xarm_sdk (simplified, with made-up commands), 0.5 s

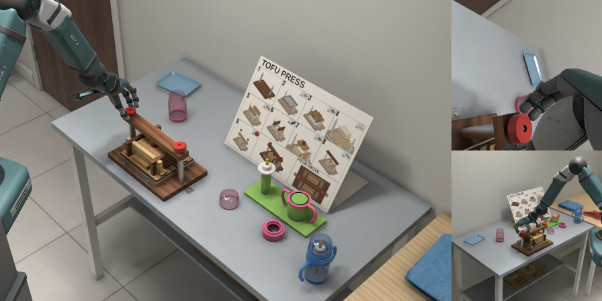R 565 -215 950, 1 -33 -94, 100 2 0, 47, tips 15 16 124, 22 78 125, 4 77 125. Base. Camera -951 -748 2137, 75 12 -65, 16 -99 1
arm.set_servo_cartesian([564.8, -215.2, 949.8, 179.8, 19.6, 91.1])
arm.set_gripper_position(414)
arm.move_thumb(14.9, 15.8, 124.4)
arm.move_index(21.5, 77.8, 125.5)
arm.move_middle(3.8, 77.3, 125.1)
base.move(0.0, 0.0, 0.0)

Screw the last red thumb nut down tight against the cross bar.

arm.set_servo_cartesian([563.4, -213.6, 948.3, 180.0, 31.8, 103.2])
arm.set_gripper_position(288)
arm.move_thumb(15.0, 22.9, 124.4)
arm.move_index(21.5, 69.2, 125.5)
arm.move_middle(3.8, 68.8, 125.1)
base.move(0.1, 0.0, 0.0)
